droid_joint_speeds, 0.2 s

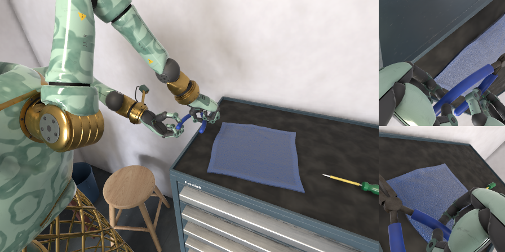R joints 154 -7 -24 131 66 3 -13, 360 -316 1059, 13 14 -98, 41 -91 -7, 1, tips 15 28 90, 16 46 91, 5 37 52. L joints 80 -8 78 91 31 23 59, 315 -269 1070, 18 -96 22, 3 22 97, 2, tips 15 -27 90, 16 -46 92, 6 -36 55. Torso joints 774. Camera -97 -507 1416, 71 38 -59, 44 -90 -4

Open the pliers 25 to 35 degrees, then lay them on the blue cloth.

[0.01, 0.04, 0.00, 0.00, -0.02, 0.02, -0.01, 1.00, 0.000, 0.000, 0.000, 0.000, 0.000, 0.000, 0.000, 0.000, 0.000, 0.82, 0.09, -0.78, -0.24, 0.83, -1.49, -0.23, 1.00, 0.000, 0.000, 0.000, 0.000, 0.000, 0.000, -0.001, -0.005, -0.007, 0.000]
